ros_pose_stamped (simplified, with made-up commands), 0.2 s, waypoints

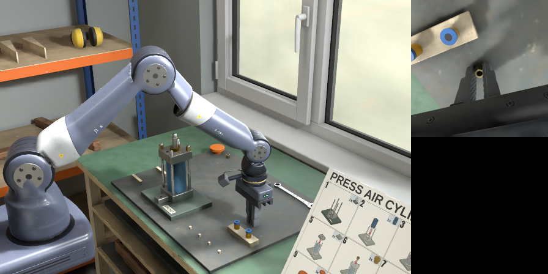R 573 -205 25, 0 1 -100, 9 100 1, 12. Base. Camera -233 -1166 826, 52 76 -40, 82 -57 -2
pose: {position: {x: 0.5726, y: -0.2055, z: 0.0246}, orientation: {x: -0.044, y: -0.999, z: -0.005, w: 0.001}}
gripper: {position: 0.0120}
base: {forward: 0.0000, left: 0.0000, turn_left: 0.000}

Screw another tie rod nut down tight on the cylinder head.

pose: {position: {x: 0.5724, y: -0.2038, z: 0.0342}, orientation: {x: -0.043, y: -0.999, z: -0.005, w: 0.001}}
gripper: {position: 0.0000}
base: {forward: 0.0001, left: -0.0003, turn_left: 0.001}
